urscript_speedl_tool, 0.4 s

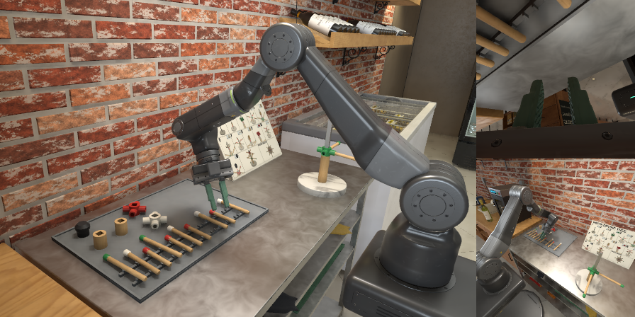R -29 461 858, 29 79 -54, 94 -12 33, 26. Base. Camera 577, 2 35 94, 100 -5 0

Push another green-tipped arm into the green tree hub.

speedl(in_tool([-0.032, -0.244, 0.067, -0.38, 0.14, -0.83]), a=5)
rq_move(196)
set_base([0.000, 0.000, 0.000])
